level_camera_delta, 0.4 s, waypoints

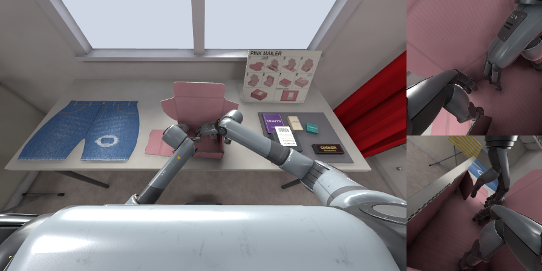R 19 651 378, -1 100 5, -98 -2 21, 89, tips 17 -6 124, 28 98 125, 6 100 124, -17 99 121. L -96 621 365, 1 100 -1, 6 -1 -100, 44, tips 18 -23 124, 27 -81 126, 6 -86 125, -17 -92 121. Base. Camera 668, 0 85 53, 100 0 0

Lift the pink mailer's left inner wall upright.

R501515499498500499485t501508501i500500500m500504501r500500500 L499501502500500500523t499517500i501492499m500495500r500500500
